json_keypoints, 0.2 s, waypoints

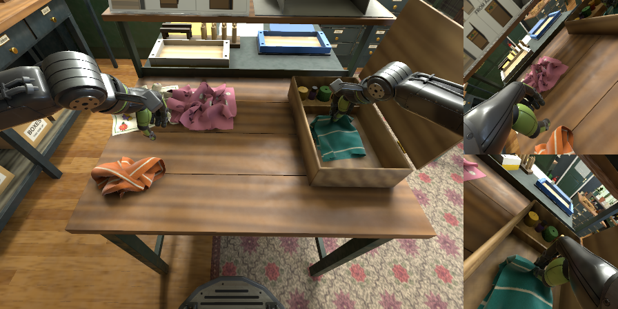R 621 -322 57, 1 0 -100, 100 -1 1, 0, tips 15 36 124, 22 48 125, 6 50 126, -13 47 122, -27 49 109. L 468 192 147, 1 0 -100, -96 27 -1, 29, tips 15 -25 124, 21 -69 125, 4 -69 125, -13 -69 122, -27 -71 109. Base. Head 0 52. Camera 99 13 522, 61 -1 -79, 0 -100 1
{"right": {"points": [620.6, -322.3, 176.7, 611.3, -321.8, 56.6, 631.3, -321.9, 56.7], "thumb": [14.6, 35.9, 124.2], "index": [21.5, 48.3, 125.0], "middle": [5.7, 49.6, 125.9], "ring": [-12.7, 47.3, 121.9], "little": [-27.3, 49.0, 109.2]}, "left": {"points": [467.0, 191.6, 266.6, 444.9, 198.7, 146.3, 491.8, 185.4, 146.8], "thumb": [15.0, -24.9, 124.1], "index": [21.2, -68.6, 125.0], "middle": [3.9, -68.8, 125.3], "ring": [-12.8, -68.6, 121.9], "little": [-27.5, -70.9, 108.8]}, "base": [0.0, 0.0, 0.000], "head": [-0.001, 0.907]}

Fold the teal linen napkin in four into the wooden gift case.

{"right": {"points": [633.4, -321.5, 167.6, 624.4, -321.1, 47.5, 644.5, -321.2, 47.7], "thumb": [18.2, 64.9, 111.2], "index": [19.2, 31.6, 116.8], "middle": [5.2, 39.6, 120.9], "ring": [-12.7, 48.1, 121.2], "little": [-28.0, 49.4, 109.1]}, "left": {"points": [466.6, 191.3, 265.5, 444.2, 198.4, 145.3, 491.5, 185.0, 145.8], "thumb": [14.7, -24.2, 124.4], "index": [20.9, -69.4, 125.9], "middle": [3.8, -68.3, 125.5], "ring": [-12.2, -68.3, 122.0], "little": [-27.4, -71.0, 108.8]}, "base": [-0.1, 0.0, 0.000]}
